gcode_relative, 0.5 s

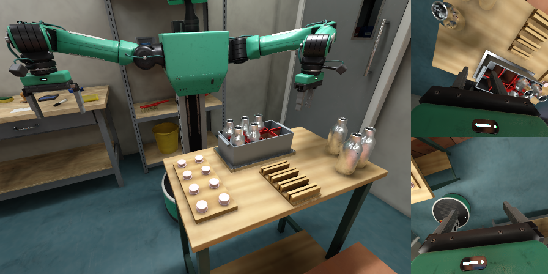R 440 -536 257, 0 0 -100, 0 -100 0, 110. L 555 302 200, 0 -1 -100, 33 -94 1, 52. Base. Camera 1134 -253 466, -85 23 -48, 28 96 -4

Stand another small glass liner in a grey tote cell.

T1 G91 G1 X0.1 Y0.3 Z0.1
T2 G91 G1 X49.3 Y96.5 Z-10.3 A-0.1 B0.1 C4.0 S52.2
